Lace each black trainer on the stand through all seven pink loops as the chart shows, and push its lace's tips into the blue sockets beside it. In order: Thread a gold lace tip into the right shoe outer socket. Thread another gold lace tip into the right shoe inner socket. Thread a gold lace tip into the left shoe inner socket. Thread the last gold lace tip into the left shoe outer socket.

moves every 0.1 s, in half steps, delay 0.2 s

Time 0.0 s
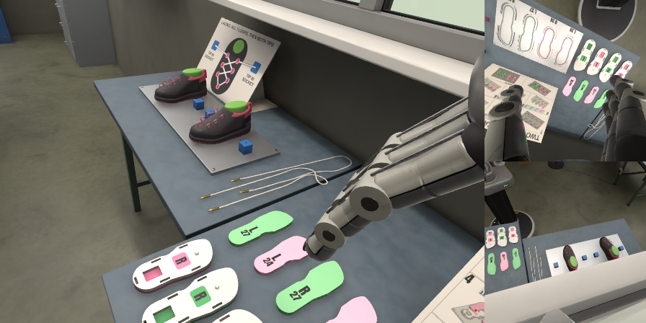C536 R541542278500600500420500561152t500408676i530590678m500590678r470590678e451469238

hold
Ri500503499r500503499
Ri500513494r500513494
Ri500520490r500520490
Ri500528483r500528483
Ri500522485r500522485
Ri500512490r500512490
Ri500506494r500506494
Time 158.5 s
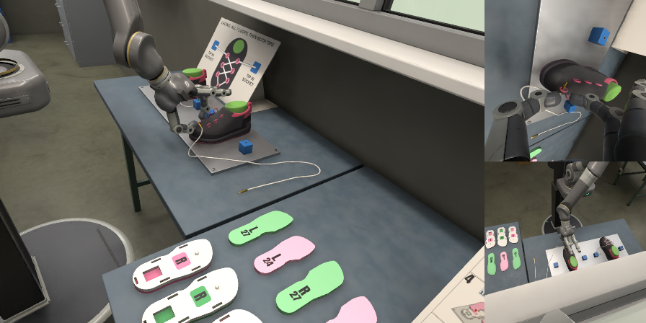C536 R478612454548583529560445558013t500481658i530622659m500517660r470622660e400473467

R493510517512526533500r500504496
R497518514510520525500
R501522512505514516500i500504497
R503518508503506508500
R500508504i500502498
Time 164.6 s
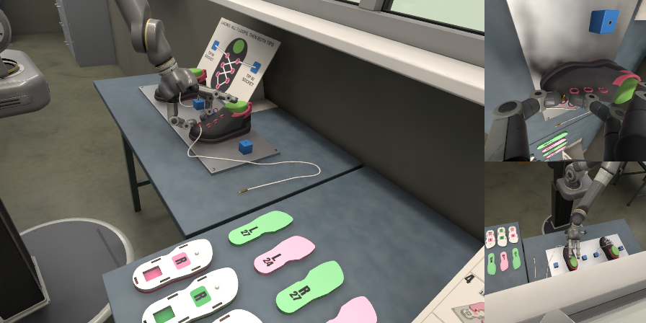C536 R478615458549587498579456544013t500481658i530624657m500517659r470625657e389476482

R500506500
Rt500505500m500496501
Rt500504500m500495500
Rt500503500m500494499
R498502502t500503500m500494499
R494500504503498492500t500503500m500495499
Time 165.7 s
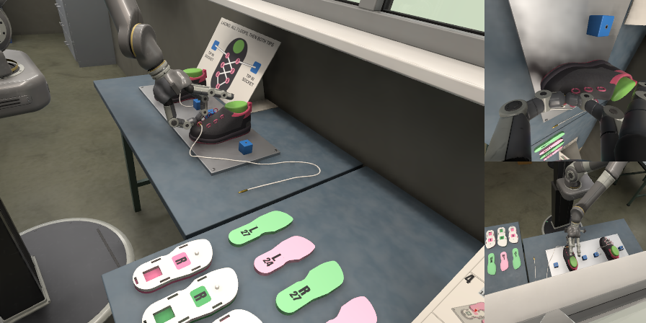C536 R476614460560580507569445547000t500488658i530624657m500508660r470624657e383487497

R486516499480462527500i500492506r500492506e539448427
R490514499482466525500t500508495i500492506r500492506e540448421
R490512503484470525500i500493505r500492505e540454419
R492510503486472523500r500492505e537466425
R494508500489472521500t500507496m500489493r500492505e529484454
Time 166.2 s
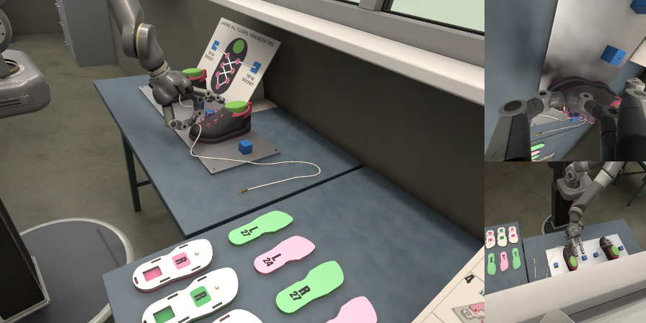C536 R471618461542590511556465575000t500488658i530610669m500507660r470612667e391477482

R494506500495482514500i500501499r500492505e519500485
R496504500499494508500r500492505
R500504500
hold
Rt500506496i500505497m500490494
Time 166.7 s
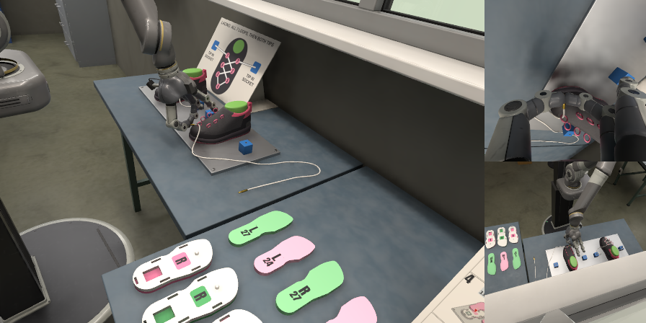C536 R470620461528595510546477586000t500488658i530604673m500507660r470600674e395475476

R500500500t500503499i500502499m500495498
R500500500500500500500t500499500i500501500m500501500r500501499
R500500500t500498500m500502500
R498498500t500497500m500503500
R502494500500496502500t500495500m500505500r500503499
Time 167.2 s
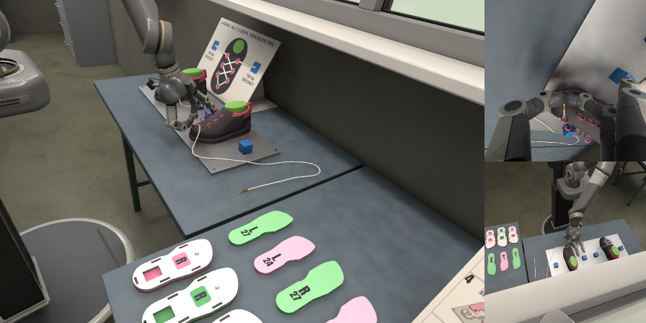C536 R470620461528595510546477586000t500488658i530604673m500508660r470598675e395475476

R508492495498490504500t500494500i500511493m500508500r500514492
R516492493496484504500i500514491r500516490
R517492491496482506500i500511492r500518487
R515496491496486506500i500508494
R510500495498492502500i500509492r500509492
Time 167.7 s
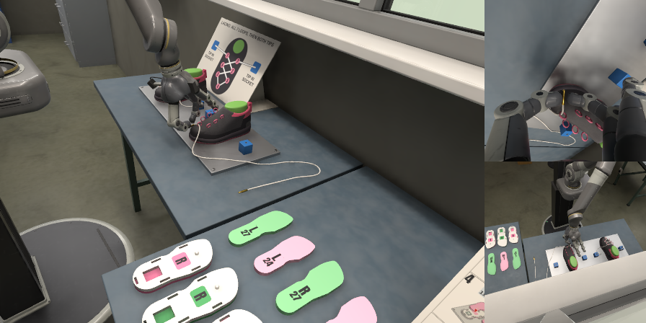C536 R472618460525596511539480590011t500482658i530613666m500516660r470612667e397475475

R506502500r500505495
R504502500500500500500i500505495r500504497
hold
Ri500502499
Rt500500501m500498500
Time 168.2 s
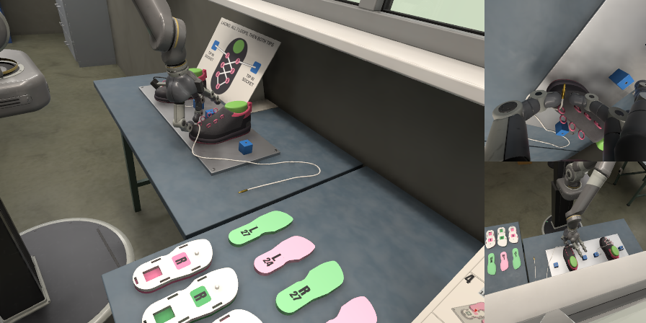C536 R473618459522597511534482592012t500481657i530623658m500517660r470625657e398476476

Rt500504501m500495500
R502502500
Rm500495500
R502504500t500503501m500495500
Rt500503501m500495500
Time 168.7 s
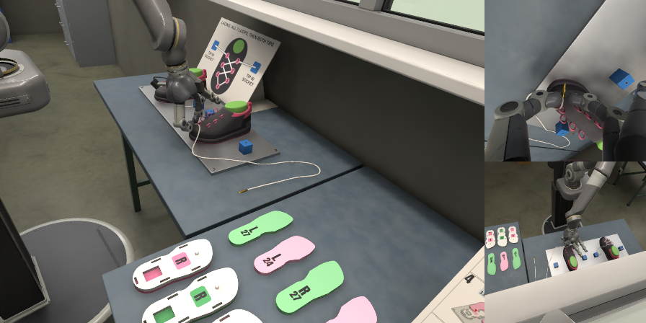C536 R474618459522597511534482592005t500484657i530625657m500513660r470625657e398476475

Rt500503501
Rt500503501
R502504502t500500499m500498499
R500502502t500502498i500496503m500493496r500497503
R498500502t500505497i500492506m500489494r500493506
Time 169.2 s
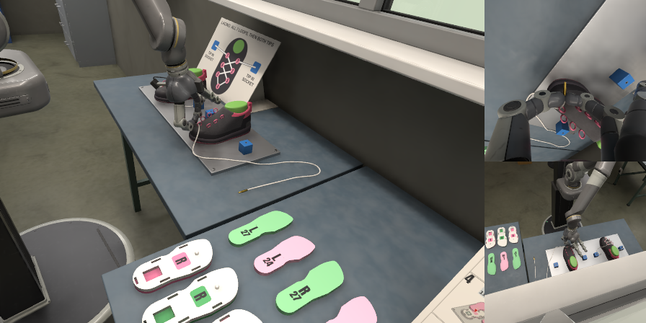C536 R473618459522597511535482592000t500487658i530625657m500509660r470624657e398476475

R492496505502504502500i500493506r500491508
R486494507502508502500i500492506m500491495r500492507
R483502515504516502500t500503498i500492506m500495497r500492506
R477514522506526504500i500492506r500493505
R476522526508530505500i500492505r500495503
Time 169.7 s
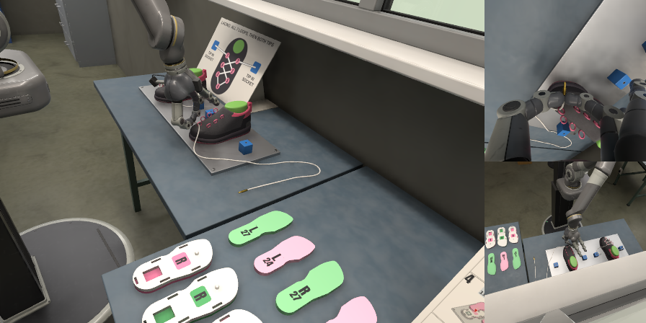C536 R471617461522597511541481589000t500486658i530614666m500508660r470614666e396475476

R476524528508532505500t500504498i500492505m500494497r500495503
R479514522506530502500i500492505m500492496r500495503
R489498515506524494500t500505497i500492505m500491495r500493504e475496512
R504476502501514480500t500506496m500490494
R517458487496504470500t500507496i500497501r500495503e457470487
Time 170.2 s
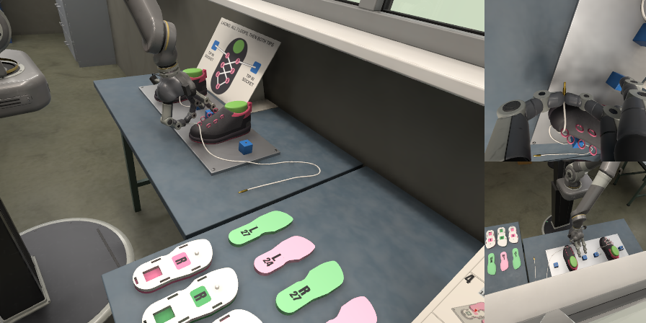C536 R466621467524596511564475572000t500486658i530602673m500508660r470605671e392477481

R526448476492502467500i500499500r500496502e448482508
R542448467488506467500i500499500m500489494e450502532
R553452462486512469500i500497501
R552472466490518479500r500498501
R542494477495518488500t500508496i500497501m500489493r500498501
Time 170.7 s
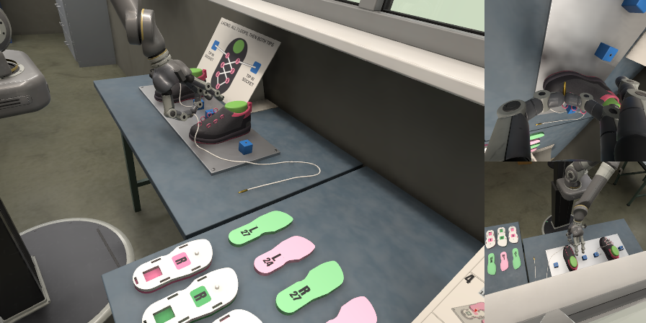C536 R475608460551586501560463571000t500486658i530598675m500508660r470599675e380474485

R525508488496512494500
R508510497498504498500
Rt500506496i500499500m500490494r500499500
Rt500504497m500493496r500498500
Rt500504498i500501500m500494497r500499500
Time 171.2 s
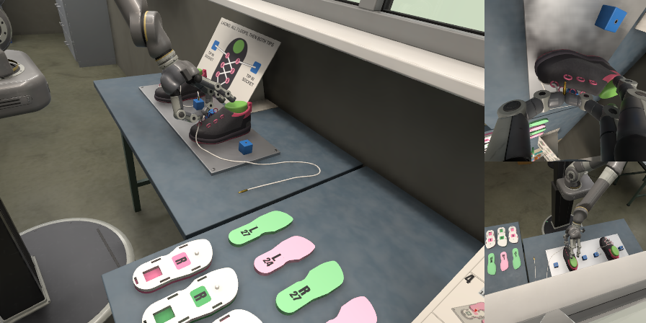C536 R481608456555583494565461566000t500487658i530595676m500508660r470597676e382480491

hold
R500502502i500502499r500501499
R500506504506502502500i500502499r500501499
R501508510510502501500
R499510512510502501500
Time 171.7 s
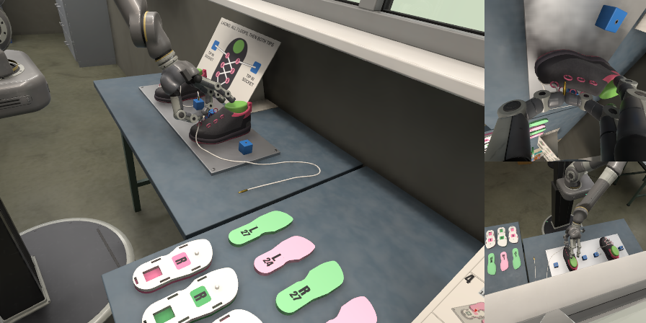C536 R481609457555583495565461565000t500487658i530596675m500508660r470596675e382480491

R497512516508500501500
R497510514508500501500
R497508512508500501500
hold
hold
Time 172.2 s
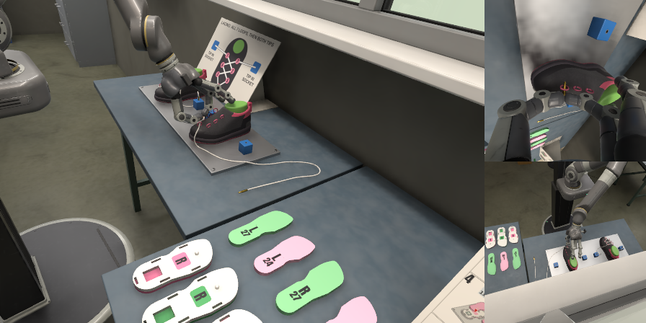C536 R481612461554584502566456561000t500487658i530597675m500508660r470597675e384481491

hold
Rt500503498i500503498m500495497r500504499
R500498500t500499499i500513493m500501498r500514493
R498496500t500496500i500520488m500507500r500517490
R498496500t500494500i500518489m500509500r500523484
R496496500t500494500i500515488r500515488
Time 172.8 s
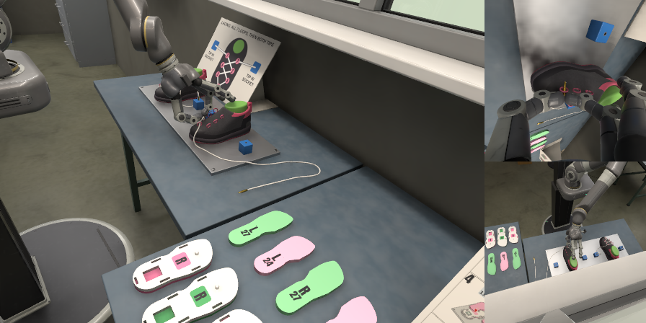C536 R481611461554584502566456561000t500486658i530608669m500509659r470608669e384481491

R496492502498500498500i500510492r500510492
R491490511486498495500t500499500
R483490521473498492500e441514538
R480500529463502491500e433528549
R480512531457504491500e447534548
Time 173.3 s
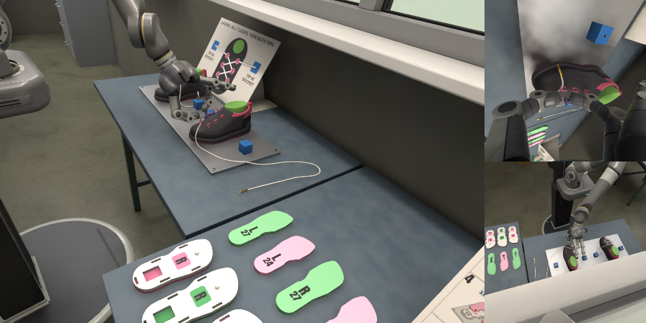C536 R478609463557582495564460566013t500481658i530625657m500517660r470625657e376481494

R484520529460506495500e483518521
R490526525466512498500e529496488
R497526520474514500500e555496480
R495524518480516503500e549506490
R495522512486516505500
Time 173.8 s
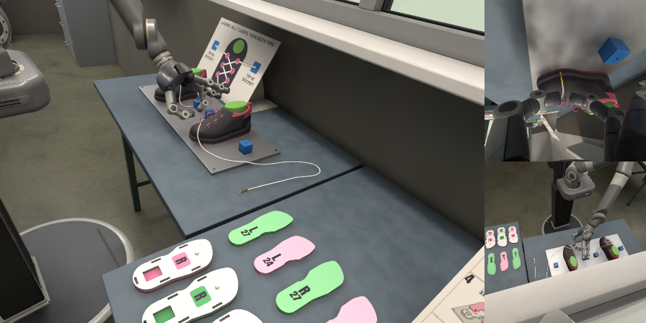C536 R475614470558573464569481570013t500481658i530625657m500517660r470625657e376484498

R496518506492512505500
R498510502
hold
hold
R502500500500500502500
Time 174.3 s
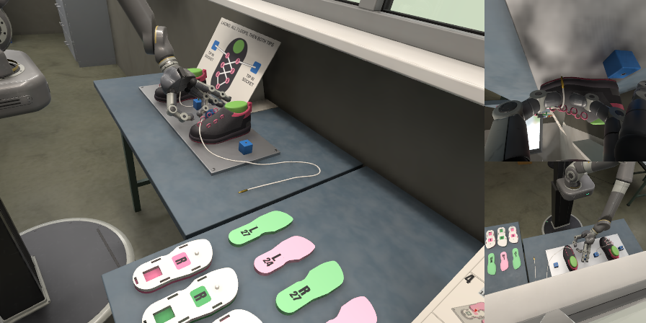C536 R474618471552572454575487565013t500481658i530625657m500517660r470625657e382487498

hold
hold
hold
R500506498501504492500
R502516494503506484500
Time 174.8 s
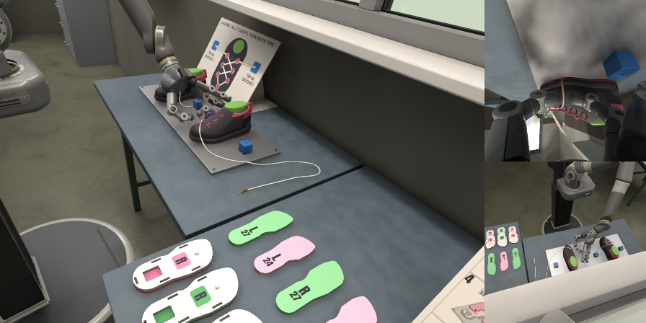C536 R474618471552572454575488565013t500481658i530625657m500517660r470625657e383487497

R504524494502508478500
R507528489502510474500
R511522487499504482500
R509512489495500492500
R507506491496498496500
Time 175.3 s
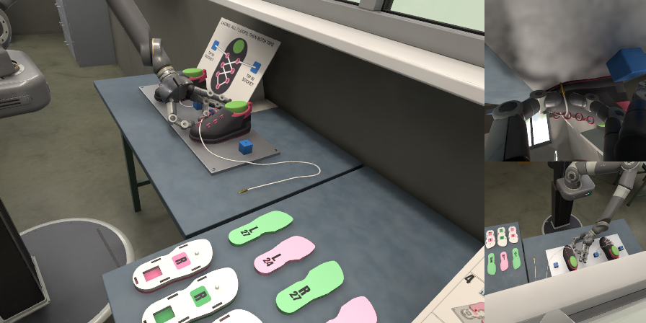C536 R476624469561563451576473559013t500481658i530625657m500517660r470625657e374502511

R504504496
hold
hold
hold
hold
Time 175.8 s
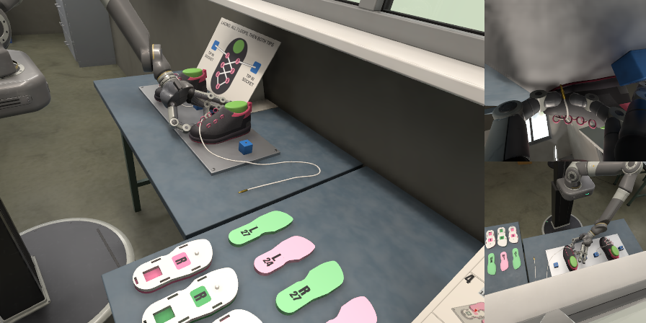C536 R477625468562561450575473560013t500481658i530625657m500517660r470625657e373506514

hold
R500500498500500502500
R502500498t500506500m500495500
R504500496
R504500496
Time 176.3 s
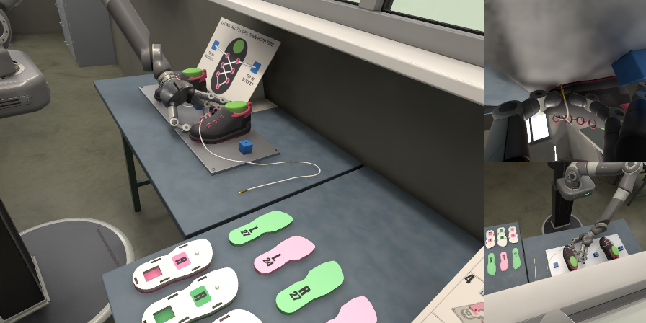C536 R477625468562561450575474561011t500482658i530625657m500516660r470625657e374505513

R504500494t500504500m500496501
Rt500504500m500496501
Rm500496501
Rt500504500m500496501
Rt500501498i500499501m500498499r500499501
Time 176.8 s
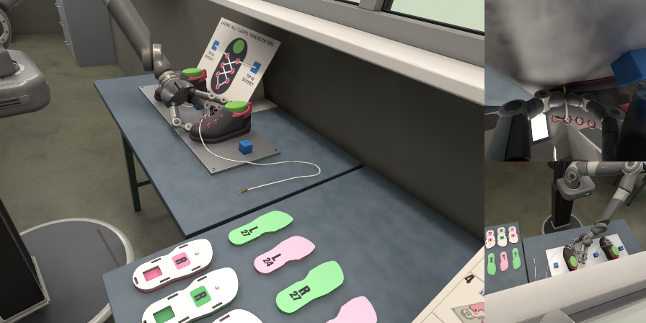C536 R477625468562561451575474561000t500488658i530625657m500510659r470625657e374505513

R502500494t500503497i500496503m500494497r500495504
R500498496504502496500t500506495i500492507m500490494r500493506
R494496500510504493500i500492506r500493506e477508510
R487492509520506493500i500492506m500490495r500492506
R481488517532502494500t500506496i500492506m500491495r500492506
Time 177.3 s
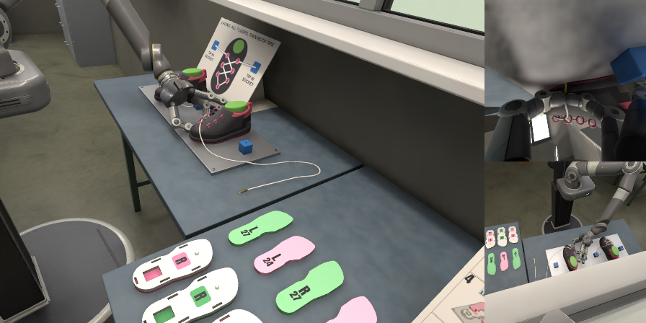C536 R477624468562561452575470559000t500488658i530619662m500510659r470619662e372506514

R479486514536496499500t500505496i500492505m500492496r500492506
R479488512536492503500i500492505r500492505
R479488512538492505500i500492505r500492505
R477488514540492505500t500506496i500492505m500491495
R479488512542490505500t500507496i500492505m500490495r500494503
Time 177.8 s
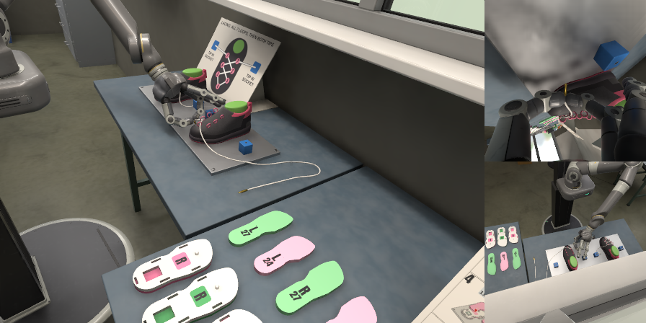C536 R471621472563574476574452547000t500488658i530606670m500510659r470606671e357506516

R483484509547496507500i500494503r500495503
R486480505553512508500r500495502
R494478498557532512500m500489494r500496502
R503478490557550516500i500498501
R509478485556564520500i500497501r500496501
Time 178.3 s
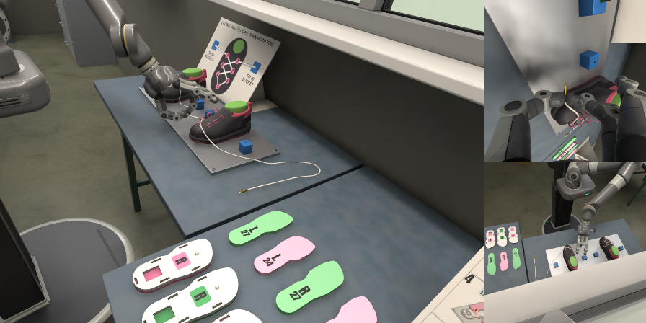C536 R466617475558581508580441514000t500488658i530598675m500510659r470599675e362498511

R511474483554572522500e568392389
R509474483550572525500e560402379
R509476483544566523500e546424386
R509478487538562521500e537440397
R509482489533556518500e530456414
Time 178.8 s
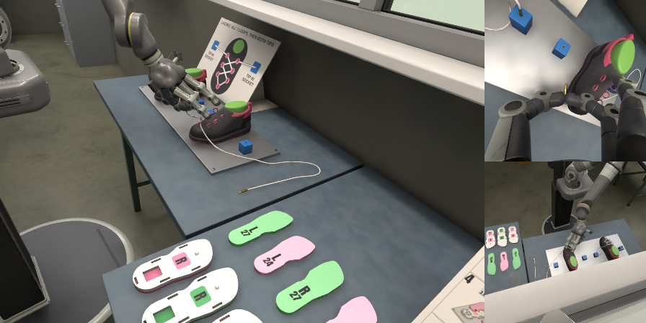C536 R468610471549586514572469437000t500488658i530595676m500509659r470595676e379472483

R509488489527550516500e523472434
R509490489523546516500e518482449
R509492491523546516500
R509494491521546515500e510500493
R511496491519546515500e500514530
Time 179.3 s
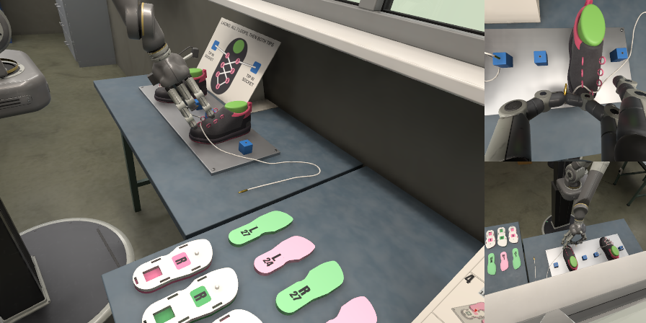C536 R471607468542589515534500406000t500488658i530595676m500509659r470595676e385464466

R511498491519546515500e496526554
R513498491521552517500e493540575
R517494489523562518500e497544574
R521494488523570518500e506538556
R527498488525576518500e519540545
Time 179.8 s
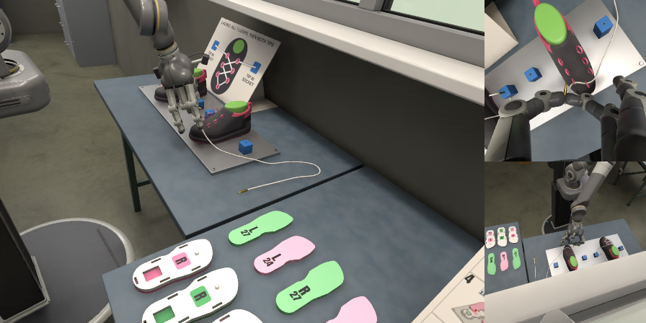C536 R474606465535593514483521404000t500488658i530595676m500509659r470595676e384472480

R531504490525578518500
R534512494521568517500
R534518496515552511500
R526516494508530505500
R512510497504512502500
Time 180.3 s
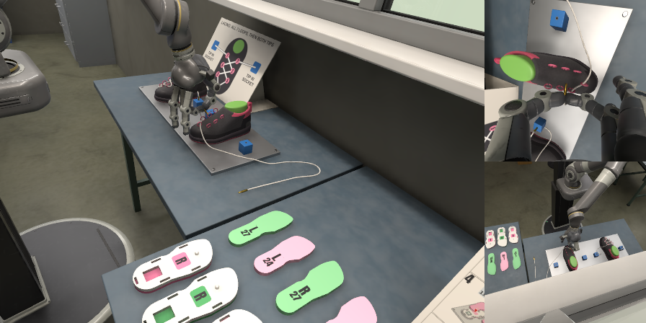C536 R483608463529595512425531441000t500488658i530595676m500509659r470595676e391484491

R504504498502504498500i500499500m500491496r500500501
R500500500t500505497m500495498r500499501
Rt500504497i500501500m500496498r500500501
R498500500500500500500i500502499r500501499
R500500500i500502499r500502499
